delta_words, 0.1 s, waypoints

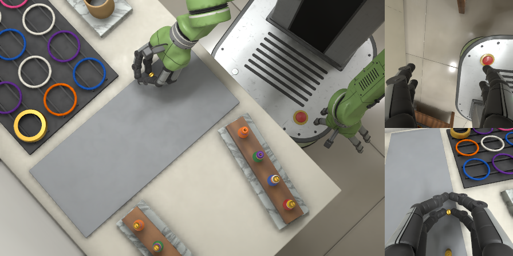R -108 1325 312, -54 77 -35, -54 1 84, 0, tips 18 -6 146, 18 7 146, -18 11 147, -18 -13 146. L 427 1753 246, 18 98 -11, -79 20 57, 126, tips 18 74 147, 18 -74 147, -18 -74 147, -18 74 147. Base. Camera 2146, 0 99 14, 100 0 0

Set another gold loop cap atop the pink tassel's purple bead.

R right 69 up 56 near 49 ccw 23t500502499i500497499m500495498r500505498 L left 1 B500500500
